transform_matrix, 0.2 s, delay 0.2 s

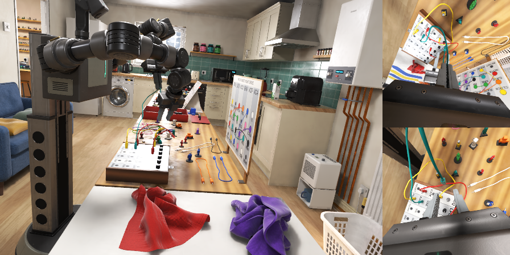R 503 -143 978, -32 38 -87, 76 64 0, 34. L 455 -73 1104, 27 -32 -91, 77 64 0, 3. Base. Camera 716 -1257 1215, -8 97 -23, 99 10 10
right matrix: -0.558 0.765 -0.322 0.503 0.663 0.644 0.381 -0.143 0.499 0.000 -0.867 0.978; gripper: 0.034
left matrix: -0.582 0.767 0.271 0.455 0.697 0.642 -0.320 -0.073 -0.419 0.002 -0.908 1.104; gripper: 0.003
base: 0.000 0.000 0.000

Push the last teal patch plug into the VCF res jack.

right matrix: -0.563 0.765 -0.314 0.481 0.666 0.644 0.375 -0.118 0.489 0.002 -0.872 0.978; gripper: 0.030
left matrix: -0.582 0.767 0.271 0.455 0.697 0.642 -0.320 -0.073 -0.419 0.003 -0.908 1.104; gripper: 0.000
